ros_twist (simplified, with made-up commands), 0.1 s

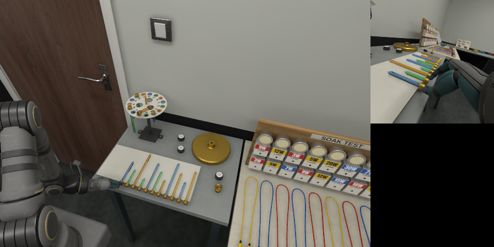R 359 -1 39, 59 -21 -78, 0 -97 26, 12, tips 12 22 105, 13 57 105, 6 36 62. Base. Camera -36 -402 847, 69 21 -69, 30 -95 1

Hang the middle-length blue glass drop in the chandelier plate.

twist: {linear: {x: 0.028, y: -0.001, z: -0.052}, angular: {x: 0.01, y: -0.06, z: 0.03}}
gripper: {position: 0.011}
thumb: {thumb_x: 0.000, thumb_y: 0.000, thumb_z: 0.000}
index: {index_x: 0.000, index_y: 0.000, index_z: 0.000}
middle: {middle_x: 0.000, middle_y: 0.000, middle_z: 0.000}
cmd_vel: {linear: {x: 0.000, y: 0.000}, angular: {z: 0.00}}
